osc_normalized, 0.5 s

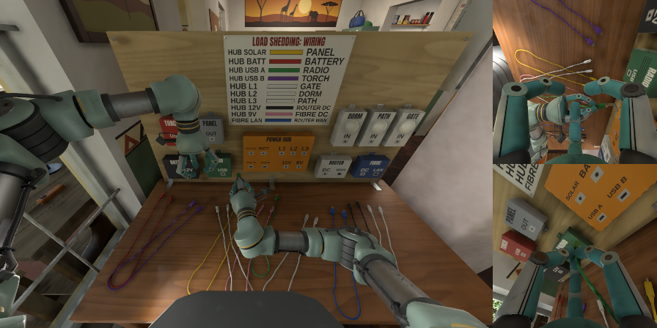R 591 28 176, 99 17 1, 4 -12 -99, 1, tips 0 -9 146, 7 4 145, -7 5 146. L 534 157 269, 0 0 -100, 87 50 0, 32, tips 0 24 132, 21 -12 132, -21 -12 133. Base. Head 0 36. Camera 114 1 608, 81 0 -59, 0 -100 0

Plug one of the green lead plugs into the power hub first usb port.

[0.325, -0.217, -0.174, 0.028, -0.001, -0.154, 1.00, 0.000, 0.000, 0.000, 0.000, 0.000, 0.000, 0.000, 0.000, 0.000, 0.000, -0.002, 0.000, 0.000, 0.000, 0.000, 0.55, 0.000, 0.000, 0.000, 0.000, 0.000, 0.000, 0.000, 0.000, 0.000, 0.000, 0.000, 0.000, 0.000, 0.000]
